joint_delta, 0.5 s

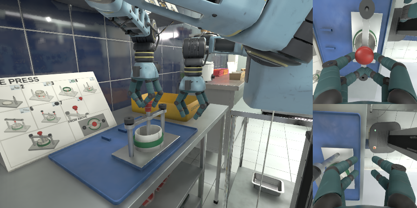R joints 97 19 -97 126 -88 82 107, 282 0 126, 0 1 -100, -100 2 0, 30, tips 18 -23 131, 19 23 131, -19 22 131, -19 -23 131. L joints 113 40 -108 116 -76 81 -109, 403 114 174, 2 1 -100, -100 3 -2, 33, tips 18 24 130, 19 -26 131, -19 -5 125, -19 5 125. Torso joints 687. Base. Camera 102 542 310, 50 -83 -25, -86 -51 -2

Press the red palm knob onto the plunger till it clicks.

R540544564520576545478530t500485500i500515500m500516500r500485500 L515498514496519525499510t500504500i500495500m500491502r500509502 B500500500
